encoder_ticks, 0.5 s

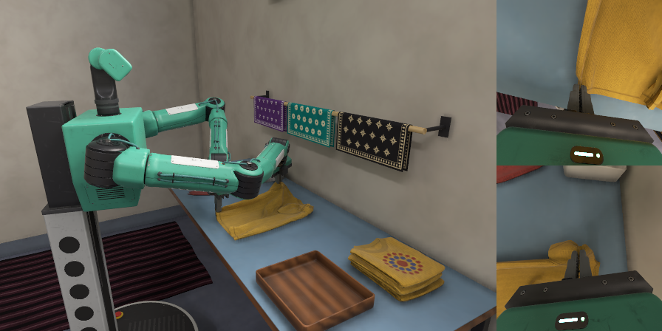R joints 77 5 -80 66 -98 64 -54, 702 141 110, 15 46 -87, 90 29 31, 4. L joints 98 20 -117 119 88 -72 112, 413 59 45, -5 12 -99, 25 -96 -13, 3. Torso joints 608. Base. Camera 277 -1190 637, 20 93 -31, 98 -22 -3
2929,2104,1134,2794,933,2775,1433,4,3158,2272,719,3403,3049,1230,3325,3,608,0,0,2048

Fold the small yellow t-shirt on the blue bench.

2844,2144,1257,2742,1098,2748,1261,1,3166,2136,735,3281,3168,1105,3313,0,608,0,0,2048
